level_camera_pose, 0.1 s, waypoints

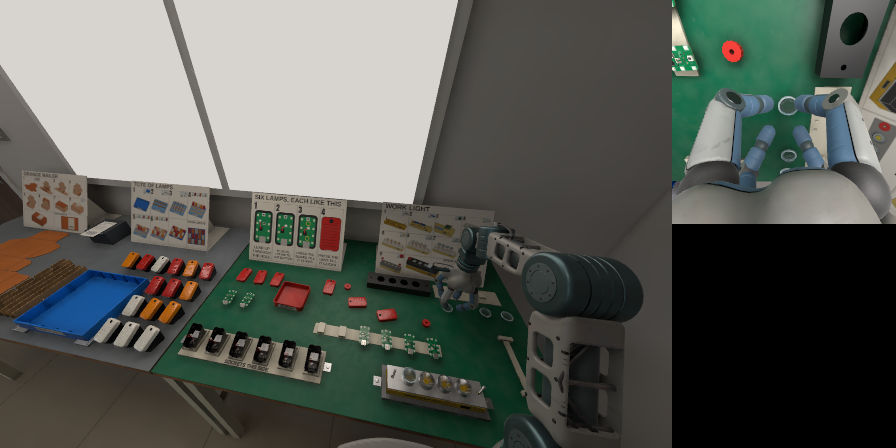R 394 650 483, -1 100 -1, 82 1 57, 44, tips 0 -32 157, 32 0 158, 0 32 157, -31 0 158. Base. Camera 711, 0 57 82, 100 0 0
R598662371499600499582501557044t500500500i500500500m500500500r500500500 B500500500

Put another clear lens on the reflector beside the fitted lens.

R599666372500600500582500557045 B500500501
